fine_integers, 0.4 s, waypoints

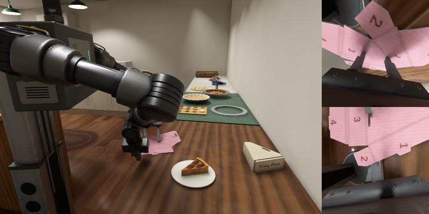R 329 -1 855, 5 42 -91, 99 -13 0, 0. L 393 135 878, 3 -51 -86, 100 3 1, 56. Base. Camera 404 -761 1320, 4 96 -28, 100 -5 -2
32915,-115,85524,-21144,-18592,-4672,0,39276,13489,87791,18879,19395,-4989,5559,0,0,0

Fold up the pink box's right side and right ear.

33322,1163,88839,-19928,-19800,-4364,5,38956,13640,87087,18964,19522,-5029,5565,8,0,-4
